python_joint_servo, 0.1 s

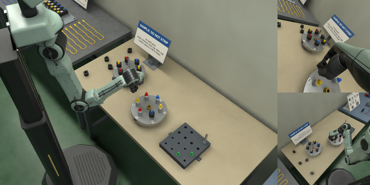R joints 21 3 126 39 -111 -52, 468 -13 1037, 0 1 -100, 63 78 1, 16, tips 20 33 148, 20 81 149, 8 54 76, -13 52 68. Torso joints 768. Base. Camera 41 -1093 2328, 25 60 -75, 92 -39 0
arm.servo_j([0.364, 0.054, 2.202, 0.674, -1.938, -0.901])
arm.gripper.move(0.016)
arm.move_thumb(0.020, 0.033, 0.148)
arm.move_index(0.020, 0.081, 0.149)
arm.move_middle(0.008, 0.054, 0.076)
arm.move_ring(-0.013, 0.052, 0.068)
torso.move(0.768)
base.move(0.000, 0.000, 0.000)

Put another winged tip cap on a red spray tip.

arm.servo_j([0.492, 0.074, 2.193, 0.677, -1.965, -0.927])
arm.gripper.move(0.001)
arm.move_thumb(0.021, 0.043, 0.146)
arm.move_index(0.021, 0.071, 0.147)
